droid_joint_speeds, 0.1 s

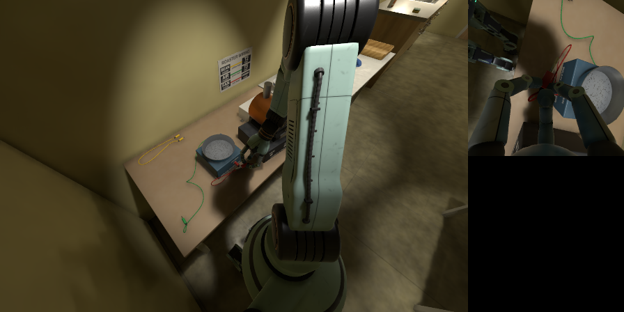R joints 45 24 128 41 51 -69, 273 -145 167, 9 51 -85, 98 -20 -1, 14, tips 0 -15 141, -1 9 143, 18 -10 95. Torso joints 281. Base. Camera 25 160 772, 42 -40 -82, -68 -73 0

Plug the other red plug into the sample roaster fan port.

[0.60, 0.04, 0.17, 0.49, -0.17, 0.09, 1.00, 0.000, 0.000, 0.000, 0.000, 0.000, 0.000, 0.000, 0.000, 0.000, 0.000, 0.000, 0.000, 0.00]
